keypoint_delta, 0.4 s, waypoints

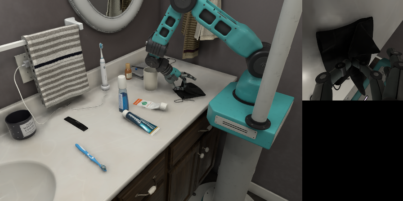R 164 600 1057, 66 75 11, 69 -65 32, 0, tips 0 -10 122, 19 65 122, 0 4 124, -19 65 122. Camera 635, 0 54 84, 100 0 0

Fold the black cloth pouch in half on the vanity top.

R496500500497503499503497502t500511495i500501500m500483491r500501500
